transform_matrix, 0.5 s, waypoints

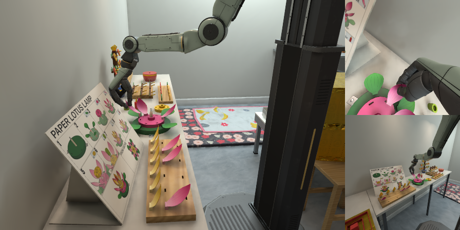R 562 -236 118, -32 4 -95, 94 -10 -32, 0, tips 19 47 148, 30 62 150, 8 64 149, -14 51 68. Base. Camera 572 877 517, -18 -91 -38, -98 20 0
matrix: 0.109 0.942 -0.317 0.562 0.994 -0.102 0.039 -0.236 0.004 -0.320 -0.947 0.118; gripper: 0.000; thumb: 0.019 0.047 0.148; index: 0.030 0.062 0.150; middle: 0.008 0.064 0.149; ring: -0.014 0.051 0.068
base: 0.000 0.000 0.000

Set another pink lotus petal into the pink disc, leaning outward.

matrix: 0.153 0.947 -0.284 0.560 0.988 -0.152 0.025 -0.239 -0.019 -0.285 -0.958 0.109; thumb: 0.020 0.052 0.146; index: 0.030 0.059 0.149; middle: 0.008 0.062 0.148
